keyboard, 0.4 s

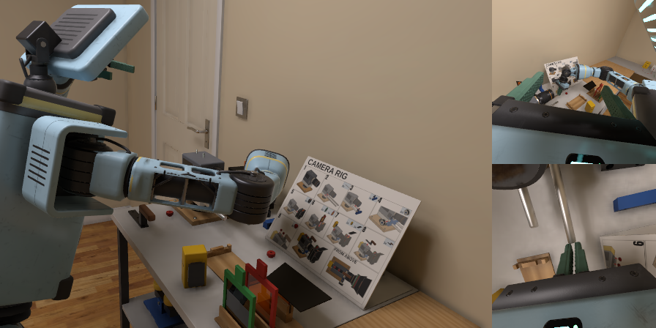R 48 533 1162, -15 96 24, 85 0 53, 6. L -352 108 1178, 96 15 -24, -25 9 -96, 110. Base. Camera 1474, 2 29 96, 100 -6 0

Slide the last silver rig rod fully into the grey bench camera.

R> a19 w31 z2
